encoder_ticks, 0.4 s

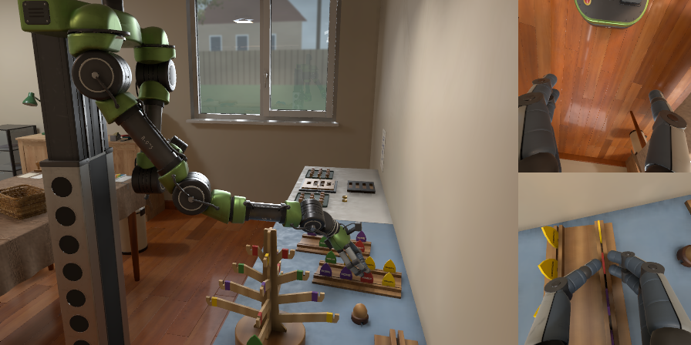R joints -8 28 55 31 -36 84, 780 -131 843, 62 -26 -74, -34 -94 4, 9, tips 0 -13 145, 12 13 146, -12 13 146. L joints 88 -27 133 -41 -103 -99, 17 422 887, 0 0 -100, -100 0 0, 126, tips 0 75 145, 12 -74 147, -12 -74 147. Torso joints 665. Base. Camera 516 -1208 1404, -4 97 -24, 100 4 0
1952,2362,2678,2404,1643,3004,9,0,-13,145,12,13,146,-12,13,146,3052,1738,3556,1579,879,925,126,0,75,145,12,-74,147,-12,-74,147,665,0,0,2048

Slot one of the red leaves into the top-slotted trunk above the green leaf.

1952,2371,2633,2432,1674,2970,0,0,-8,145,12,7,146,-12,6,146,3053,1738,3556,1579,879,925,126,0,75,145,12,-74,147,-12,-74,147,665,0,0,2048
